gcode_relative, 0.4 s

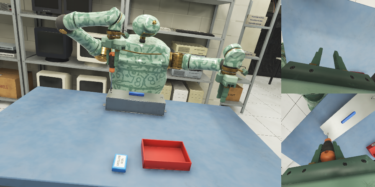R 427 -140 235, 1 1 -100, 43 90 1, 31. L 519 397 149, 0 0 -100, 100 -1 0, 36. Base. Camera 1380 -23 463, -93 4 -36, 0 99 12

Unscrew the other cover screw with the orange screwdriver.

T1 G91 G1 X-1.9 Y-2.0 Z0.0 A0.0 B0.3 C-47.8 S0.2
